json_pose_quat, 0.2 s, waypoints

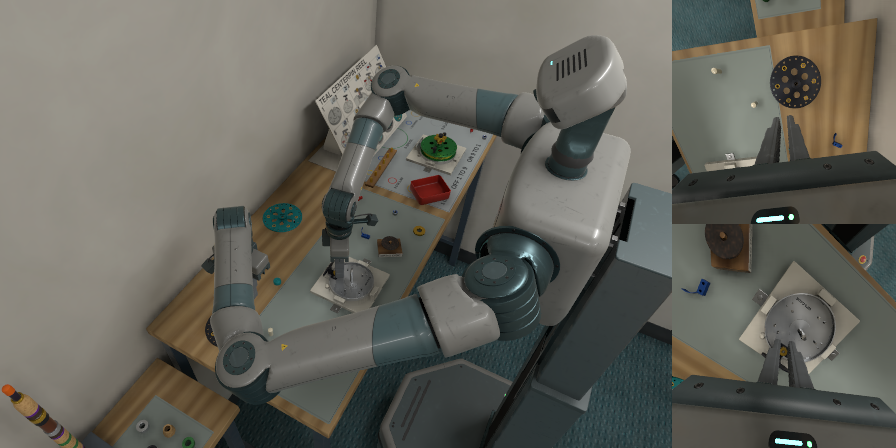R 491 16 36, 0 0 -100, -49 87 0, 14. L 632 236 107, 0 0 -100, 100 0 0, 13. Base. Camera 85 754 1139, 33 -59 -73, -87 -49 -1
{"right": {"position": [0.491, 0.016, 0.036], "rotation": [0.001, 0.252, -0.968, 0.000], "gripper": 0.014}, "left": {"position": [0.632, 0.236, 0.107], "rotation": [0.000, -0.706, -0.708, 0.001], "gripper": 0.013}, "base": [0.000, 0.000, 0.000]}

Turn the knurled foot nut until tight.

{"right": {"position": [0.492, 0.025, 0.035], "rotation": [0.002, -0.293, -0.956, 0.001], "gripper": 0.000}, "left": {"position": [0.632, 0.237, 0.108], "rotation": [0.000, -0.709, -0.706, 0.002]}}
